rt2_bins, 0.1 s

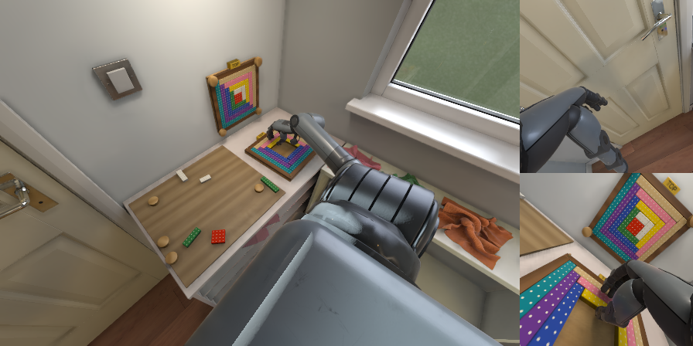R 483 -629 41, 28 -2 -96, 96 -2 28, 26, tips 17 26 123, 25 68 124, 6 68 125, -13 40 67. L 495 471 236, 0 0 -100, -100 0 0, 96, tips 17 13 122, 29 -106 123, 6 -107 125, -18 -107 121. Base. Head -50 51. Camera 99 -59 639, 40 -48 -78, -77 -64 0

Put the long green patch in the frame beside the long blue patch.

0 124 133 132 128 131 115 187 128 128 128 128 128 128 128 128 128 128 128 128 128 128 128 128 128 128 0 128 128 128 128 128 128 128 128 128 128 128 128 128 128 128 128 128
